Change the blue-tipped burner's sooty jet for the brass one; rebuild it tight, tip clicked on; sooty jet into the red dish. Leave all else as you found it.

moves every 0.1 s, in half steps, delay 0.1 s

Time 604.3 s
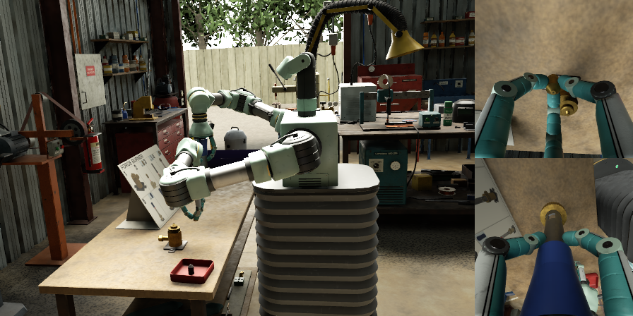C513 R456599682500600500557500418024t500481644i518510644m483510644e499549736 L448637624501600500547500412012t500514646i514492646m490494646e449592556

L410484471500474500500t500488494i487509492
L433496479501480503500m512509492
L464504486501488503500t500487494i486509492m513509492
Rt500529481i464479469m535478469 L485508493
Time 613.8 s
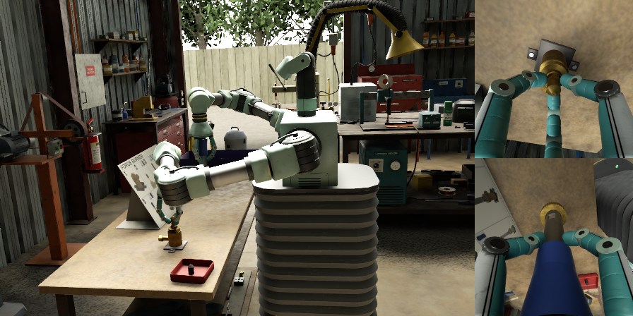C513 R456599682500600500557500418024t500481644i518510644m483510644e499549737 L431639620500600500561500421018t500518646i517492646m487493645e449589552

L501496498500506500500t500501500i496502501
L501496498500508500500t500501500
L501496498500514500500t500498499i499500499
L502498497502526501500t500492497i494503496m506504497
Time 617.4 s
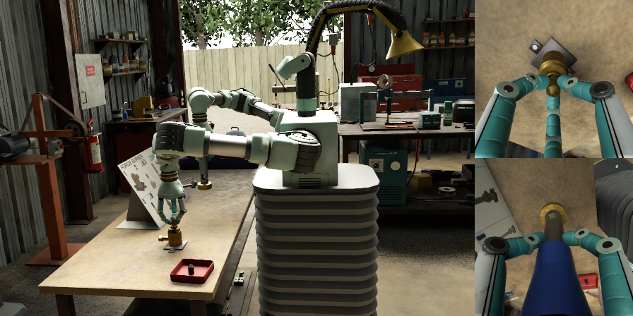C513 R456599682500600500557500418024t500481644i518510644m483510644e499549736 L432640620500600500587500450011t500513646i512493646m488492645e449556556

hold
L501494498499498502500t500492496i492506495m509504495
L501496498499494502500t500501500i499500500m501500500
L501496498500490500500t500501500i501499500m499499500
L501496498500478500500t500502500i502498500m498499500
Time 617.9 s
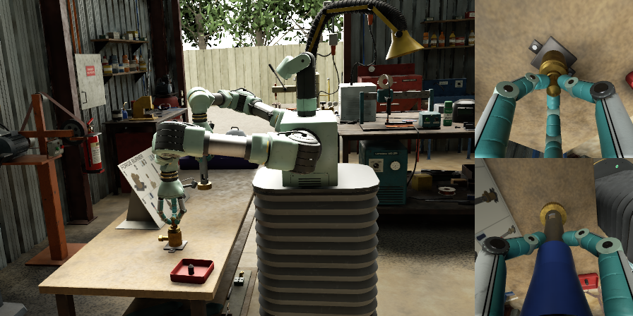C513 R456599682500600500557500418024t500481644i518510644m483510644e499549737 L431640620500600500587500450013t500515647i513493646m488492645e449556556

L502498497500442500500t500502499i503498499m497498499
L502498497500404500500e497522493
L502498497500376500500m500499500
L502498497500368500500t500502500i501499501m500500501
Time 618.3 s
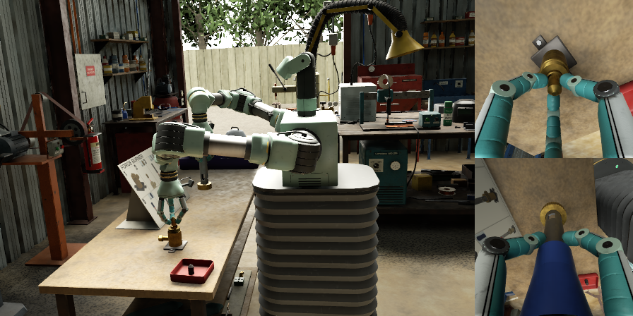C513 R456599682500600500557500418024t500481644i518510644m483510644e499549737 L431640620500600500598500479019t500518646i515491646m485491645e449557556

L504498498500366500500i501499501m499500501
L504498498500366500500
L504498498500366500500
L502498497500364500500m499500500
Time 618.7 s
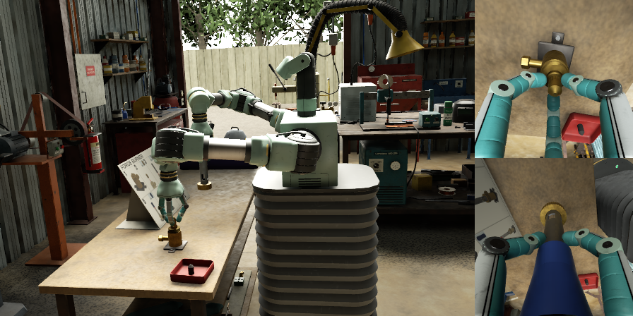C513 R456599682500600500557500418024t500481644i518510644m483510644e499549737 L431640620500600500582500557022t500519646i517490646m484491646e448560554

L502496497500364500500m499500500
L502496497499366502500m499500501
L504498498500366500500
L504498498500366500500
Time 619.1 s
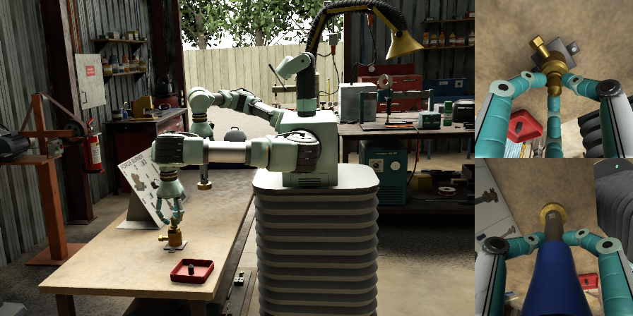C513 R456599682500600500557500418024t500481644i518510644m483510644e499549737 L431640620500600500513500599023t500520646i517490646m483491646e448563553

L504498498500366500500
L504498498499366502500
L502498497499366502500
L502496497500364500500
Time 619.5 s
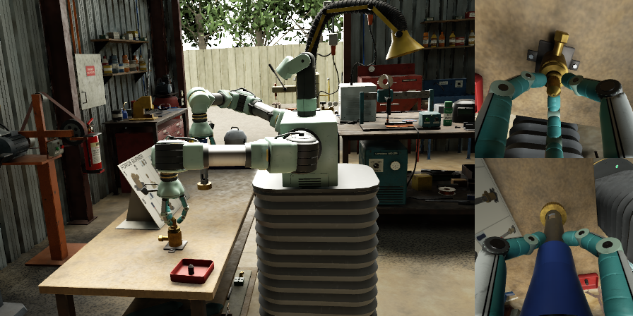C513 R456599682500600500557500418024t500481644i518510644m483510644e499549737 L431640620500600500436500577023t500520646i517490646m483490647e448567552

L502498497500364500500e498536499
L502496497500364500500
L504498498500366500500
L504496498500366500500
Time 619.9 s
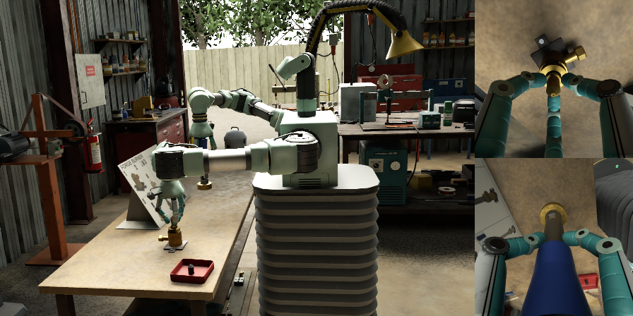C513 R456599682500600500557500418024t500481644i518510644m483510644e499549737 L431640620500600500400500503023t500520646i517490646m483490647e448573551

L504498498500366500500
L502498497500366500500
L502498497500366500500
L501498498500366500500
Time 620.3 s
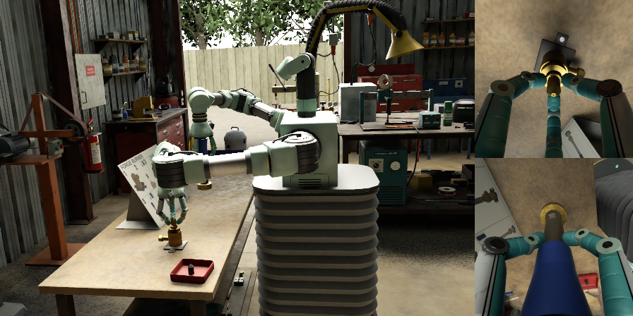C513 R456599682500600500557500418024t500481644i518510644m483510644e499549737 L431640620500600500430500429023t500520646i517490646m483490647e448578551

L503498499500366500500
L503498499500366500500
L504498498500364500500
L504498498500372500500
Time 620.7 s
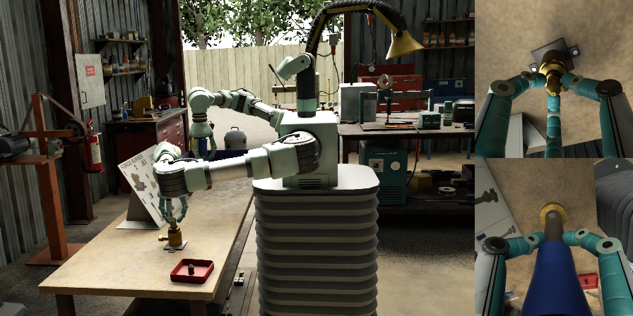C513 R456599682500600500557500418024t500481644i518510644m483510644e499549736 L431640620500600500505500400023t500520646i517490646m483490647e448584551

L504498498500412500500
L502496497500456500500
hold
hold
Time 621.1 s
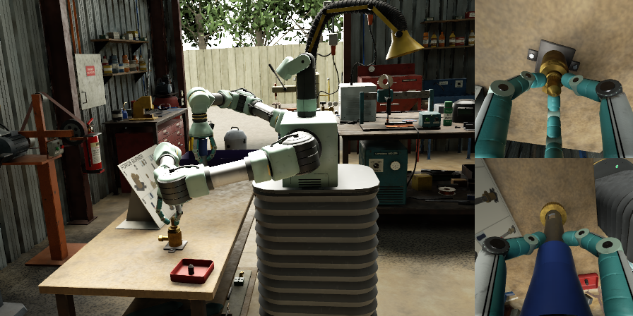C513 R456599682500600500557500418024t500481644i518510644m483510644e499549736 L431640620500600500560500420023t500520646i517490646m483490647e449589552

hold
L502498497500502500500t500496500i496502500m505503500
L502498497500504500500
L504498498500506500500i496502500
L503496499500510500500t500496501i496503500m505503500
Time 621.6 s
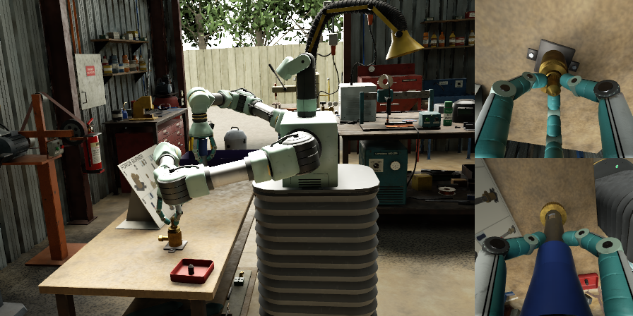C513 R456599682500600500557500418024t500481644i518510644m483510644e499549736 L431640620500600500561500420017t500517646i515491647m486492647e449589552

L504496498500514500500i501500500m501500500
L502498497500526500500t500500499i499501499m503501499e501502503
L502498497502562501500t500494496i491505495m510505494
L501498498502598501500t500489493i483510490m518510489
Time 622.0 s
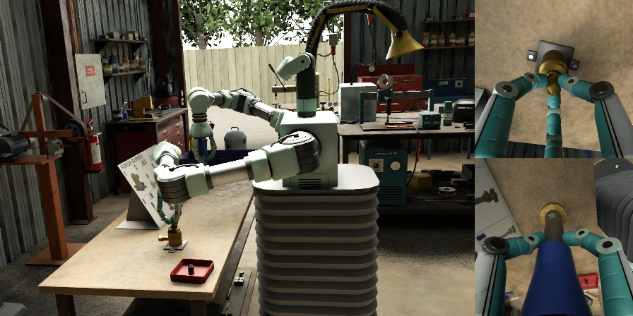C513 R456599682500600500557500418024t500481644i518510644m483510644e499549736 L431640620500600500553500415015t500515647i514491647m487493648e449588552

L502496497502622501500t500484492i479513487m522512486
L502496497500630500500t500485492
L502496497500634500500m520510487
L502496497500634500500i481512488
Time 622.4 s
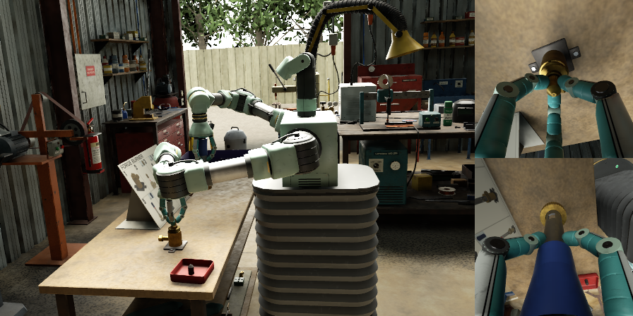C513 R456599682500600500557500418024t500481644i518510644m483510644e499549737 L431640620500600500489500401011t500514646i512492646m488494646e448584551

L502496497502634501500
L502496497502634501500
L502496497500634500500
L502496497500632500500
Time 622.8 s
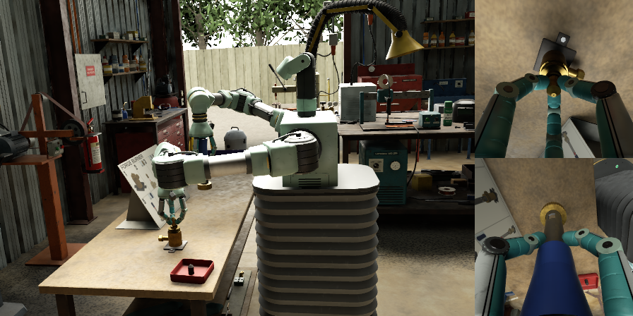C513 R456599682500600500557500418024t500481644i518510644m483510644e499549737 L431640620500600500419500441011t500514646i512492646m488494646e448577551

L502494497500632500500
L502494497502634501500
L502496497502634501500
L502494497502634501500
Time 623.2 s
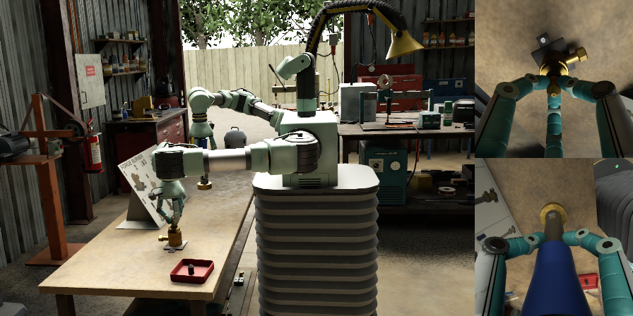C513 R456599682500600500557500418024t500481644i518510644m483510644e499549737 L431640620500600500402500519011t500514646i512492646m488494647e448571552

L501494498500634500500
L501494498500634500500
L501494498500634500500
L501494498502634501500i482513488m521510487
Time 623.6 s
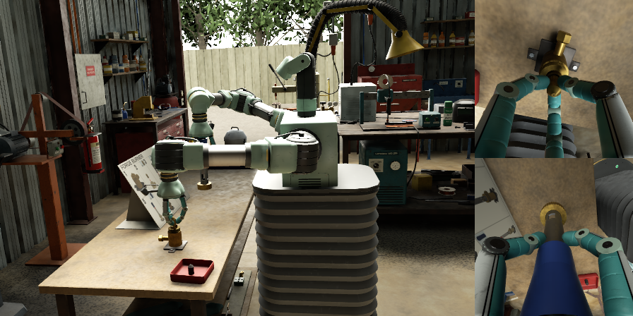C513 R456599682500600500557500418024t500481644i518510644m483510644e499549736 L431640620501600500447501585011t500514646i512492646m488494647e448566553

L501494498502634501500
L501494498502634501500
L501494498502634501500
L501494498502634501500
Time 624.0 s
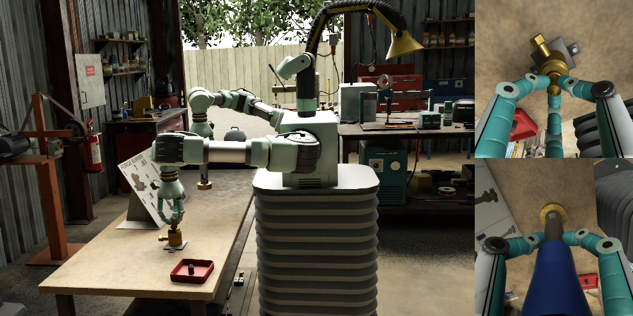C513 R456599682500600500557500418024t500481644i518510644m483510644e499549736 L431640620500600500527500596011t500514646i512493646m488494647e448562554

L501494498500634500500
Rt500529482m535478469 L501494498500632500500
L501494498500632500500
L501494498502634501500
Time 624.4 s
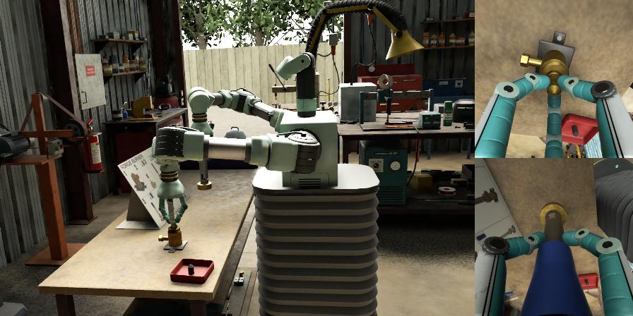C513 R456599682500600500557500418024t500481644i518510644m483510644e499549737 L431640620500600500589500546011t500514646i512493646m488494647e448559555

L501494498502634501500
L501494498500626500500
L503494499500588500500
L504494498500544500500
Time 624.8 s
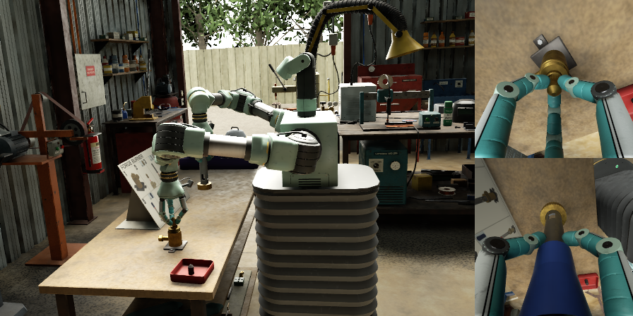C513 R456599682500600500557500418024t500481644i517510644m482510644e499549737 L431640620500600500594500467011t500514646i512493646m489494646e449556556

hold
hold
hold
L502494497500500500500
Lt500489495i486510492m516507491
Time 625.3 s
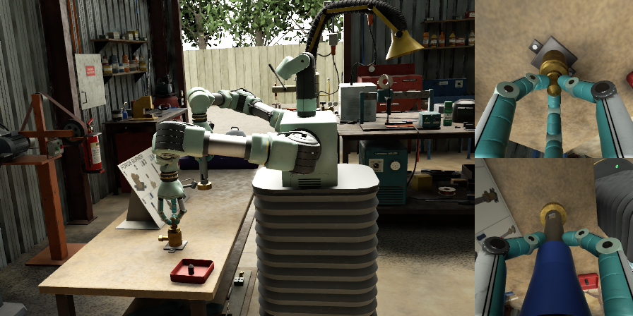C513 R455599682500600500557500418024t500481644i517510644m482510644e499549737 L431640620500600500586500450011t500514646i512493646m489494646e449556556

L502496497500498500500t500496498i495504497m506503497
L504496498500494500500t500501500i501500500m499500500
L504496498500490500500t500502500i502499500m498499500
L504496498500480500500t500503500i502498500m497498500
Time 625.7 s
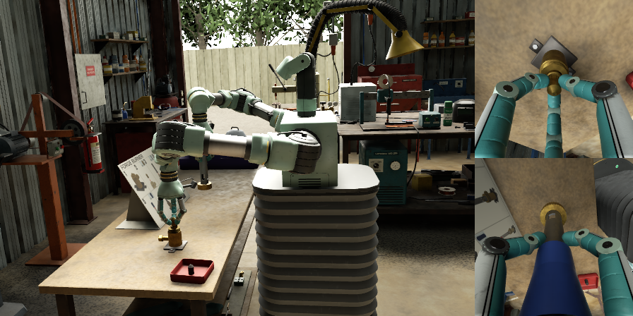C513 R456599682500600500557500418024t500481644i517510644m482510644e499549737 L431640620500600500587500451015t500516646i514492647m487493647e449556556

L502498497500450500500i502498499
L502498497500418500500e497520498
Ri465478469m536480469 L502498497500396500500i502499500m497498500
L504498498500388500500t500501500
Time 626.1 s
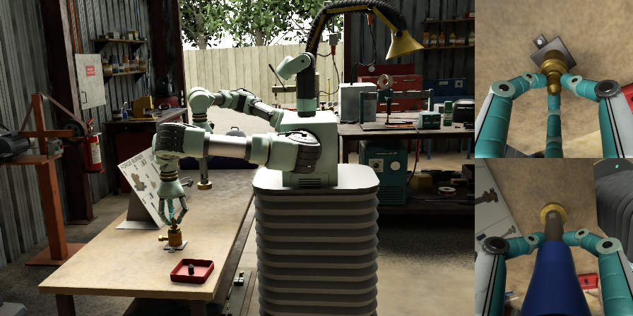C513 R456599682500600500557500418024t500481644i517510644m482510644e499549737 L431640620500600500599500484020t500518646i516491646m485492647e449557556

L504498498500386500500
L504498498500386500500
L502498497500386500500t500501500
L502496497500386500500
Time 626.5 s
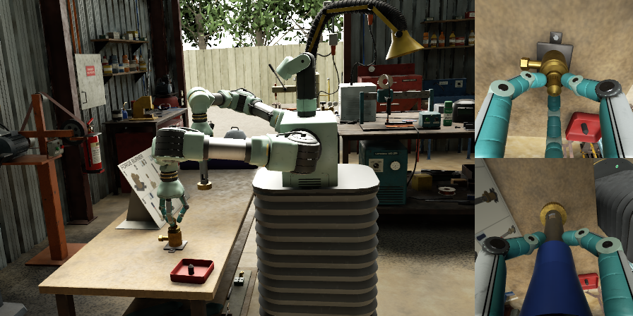C513 R456599682500600500557500418024t500481644i518510644m483510644e499549737 L431640620500600500586500551023t500519646i517490646m483490647e448559555

L502498497500384500500
L502498497499384502500
L503498499499386502500
L504496498500392500500
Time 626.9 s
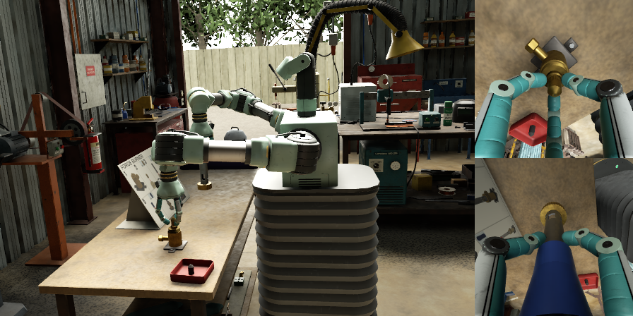C513 R456599682500600500557500418024t500481644i518510644m483510644e499549737 L431640620500600500532500595023t500520646i517490646m483490647e448562554

L504496498502426501500
L502498497500462500500
hold
hold
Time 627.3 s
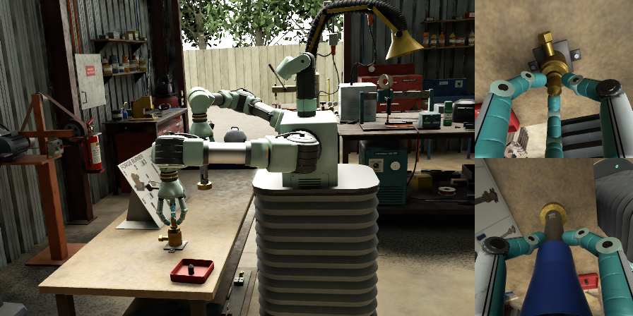C513 R456599682500600500557500418024t500481644i518510644m483510644e499549737 L431640620500600500490500600023t500520646i517490646m483490647e448564553

hold
Lt500496500i496502500m505503499
hold
Lt500496500i496502500m505502500
Lt500496500i496502500m502501500
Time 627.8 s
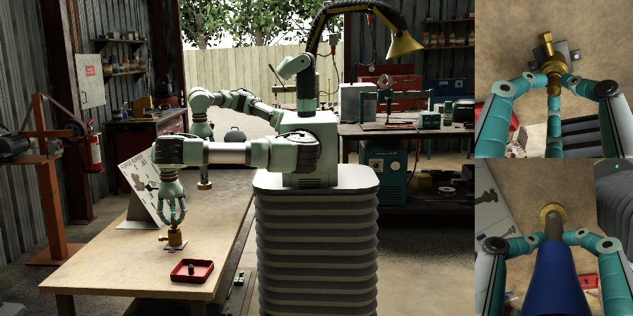C513 R456599682500600500557500418024t500481644i518510644m483510644e499549737 L431640620501600500490500599018t500517646i514491646m485492646e448564553

Lt500496500i496503500m500499500
Lt500498499i497502498m504502498
Lt500493496i490506494m512507494
Lt500490494i486508491m517510491
Ri464479469m535478469 L504496498502508501500m515509491
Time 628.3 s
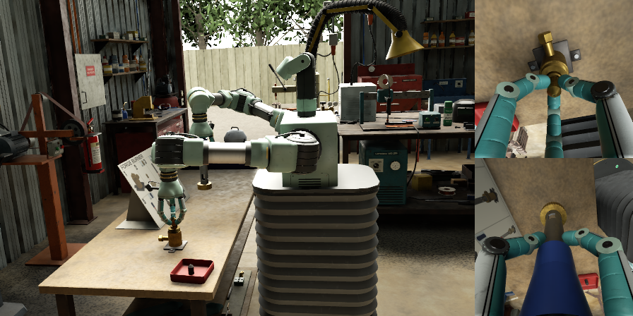C513 R456599682500600500557500418024t500481644i518510644m483510644e499549737 L431640620501600500490500600013t500514646i512493646m487493646e448564553

L504496498502524501500
L502496497502550501500m514508492
L502496497500576500500
L504496498500598500500
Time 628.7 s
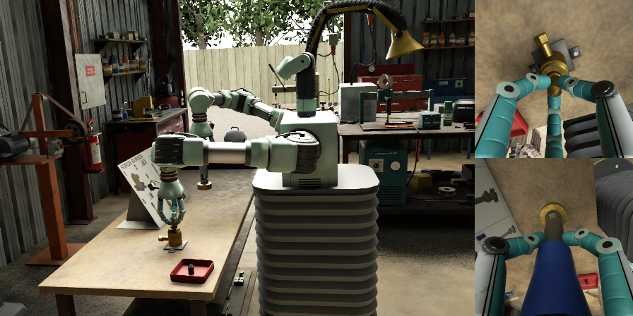C513 R456599682500600500557500418024t500481644i518510644m482510644e499549737 L431640620500600500509500600012t500514646i512494646m487493646e448564553

L504496498500608500500
L502496497500610500500t500490495i486507492m515508491
L502494497500610500500t500488494i484508490m517509490
L502496497502610501500t500486493i482509489m519510488
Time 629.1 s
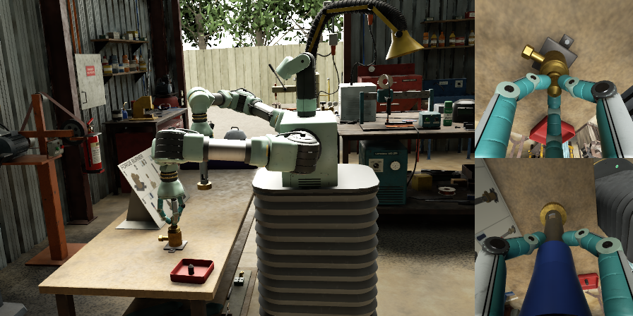C513 R456599682500600500557500418024t500481644i518510644m482510644e499549737 L431640620500600500568500573012t500514646i512494646m487493646e448561554

L502496497502610501500t500488494i484508491m517509490
L502494497502610501500t500486493i483510489m520509488
L502494497500610500500t500488494i486510491m519507490
L502496497500602500500i487512490m519504490
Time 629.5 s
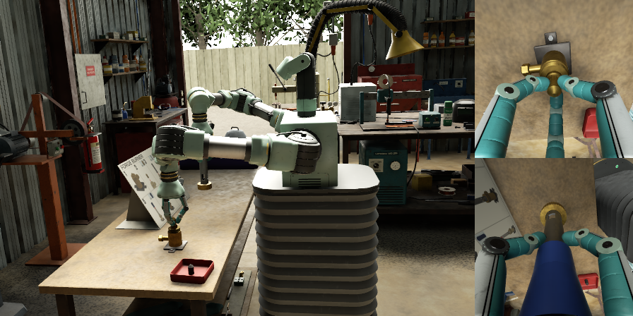C513 R456599682500600500557500418024t500481644i518510644m482510644e499549737 L431640620500600500599500514011t500514646i509491646m486497646e448558555

L501496498500586500500t500487493i486515489m522503489
L501494498500570500500t500486493i486517488m523502488
L501494498500560500500
L502494497500546500500i487518488m524501488
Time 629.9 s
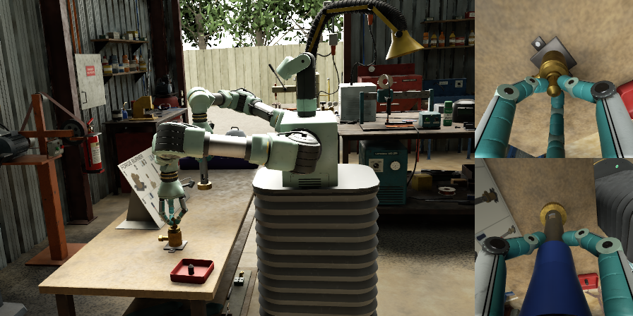C513 R456599682500600500557500418024t500481644i518510644m482510644e499549736 L431640620500600500593499464011t500514646i508489645m486498646e449556556

Li489520489m525500488
L501494498502510501500i490521488m525498488
Lt499486492i489522488
Lt499485492i489523487m522497489
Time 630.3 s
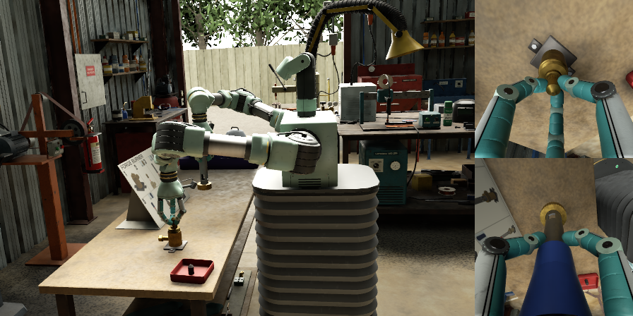C513 R455599682500600500557500418024t500481644i518510644m482510644e499549736 L431640619500600500586500450010t500514646i509489646m490496645e449556556

Lm519501490
Lt500492496i492509494m509502496
R504492498 L506494502t500499500i499500500m500501500
R503492495 L506492502500496500500t500501500i501499500m498500500
L506490502500490500500t500502500i503499500m498499500
R502494494 L504482500500472500500t500503499i504499499m498498499
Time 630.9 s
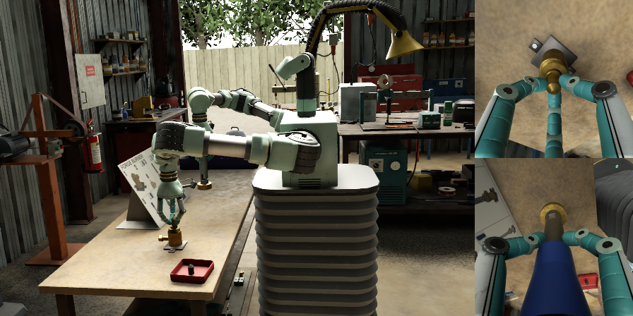C513 R456599682500600500557500418024t500481644i518510644m482510644e499549736 L431640619500600500587500450014t500516647i510488646m489495646e449556556

L504468498500448500500t500508499i508497500m493495499
R502494497 L504456493502422501500t500517500i515494501m483489500
L505450489504400500500t500522501i521491501m477486501
R501492491 L507456478508386498500t500525500i525489500m475485501
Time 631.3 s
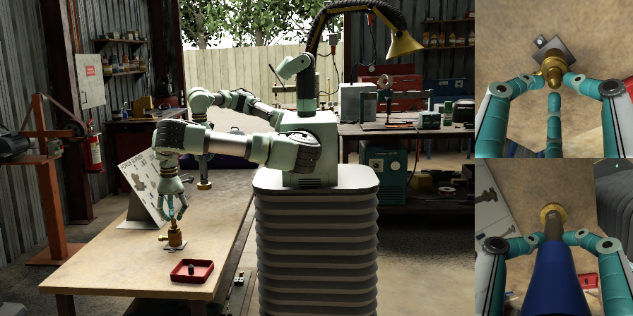C513 R455599682500600500557500418024t500481644i518510644m482510644e499549736 L431635620500600500597500475030t500525646i518486646m481490645e449553555

R498492485 L508470465515380498500t500520500i521490500m481488501
R490494463 L511486453520380494500m488493500e508532410
R479494439 L512498444526380493500i507497500
R469494414 L513504439529380488500
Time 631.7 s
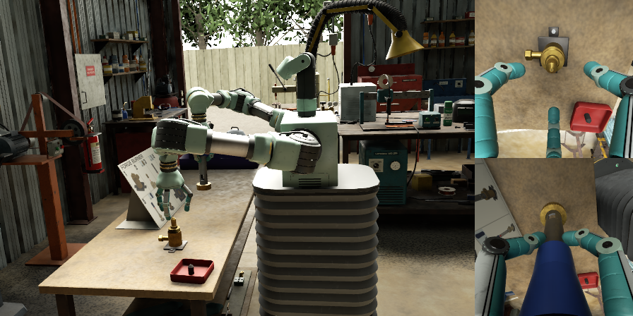C513 R455599680500600500557499418024t500481644i518510644m482510644e497549735 L432629615498600508589498545085t500551647i543474647m456475647e451553544

R464494396 L513506439531380484500
R462494388 L514508440532382480500
R462496385m536480469 L516508441531384474500
R461494387 L516506441532384468500
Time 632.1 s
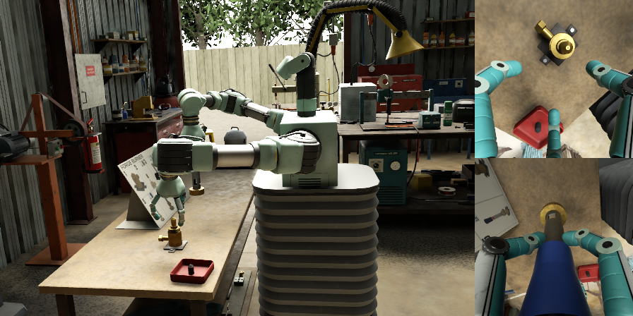C513 R448599663501600500557500418024t500481644i517510644m482510644e485548722 L434631605495597524535479591089t500553647i545474647m454474647e455563524

R461494387 L515506443534386465500
R460494389 L513506442535388460500
R461496390 L513508442535390456500
R464498394 L514506445535396453500e566544426
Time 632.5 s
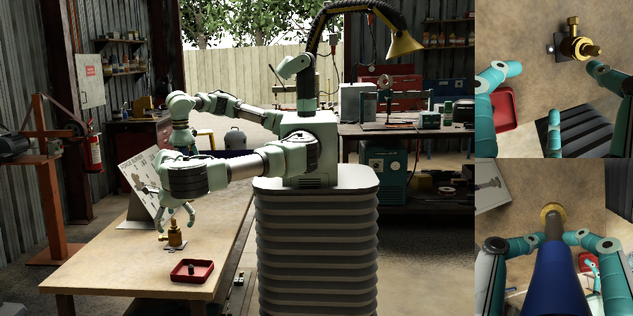C513 R440600642501600500557500418024t500481644i518510644m483510644e474547703 L436632595492591540463460584089t500553647i545474647m454474646e465573506

R466500400 L515506450535406453500e565536435
R472506418 L512504458529422459500e557526448
R479512444 L511504471522444469500e541520465
R489514469 L508500484513466480500e525510480
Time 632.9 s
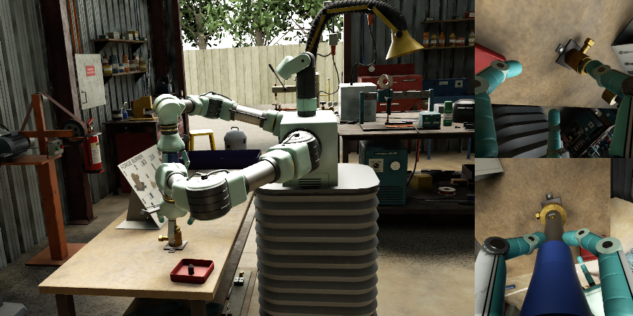C513 R434601624501600500557500418024t500481644i518510644m483510644e468547685 L438634586489584553414465538089t500553647i545474647m454474646e477580493

R498514489 L505498496506484490500e510506492
R503508499
hold
hold
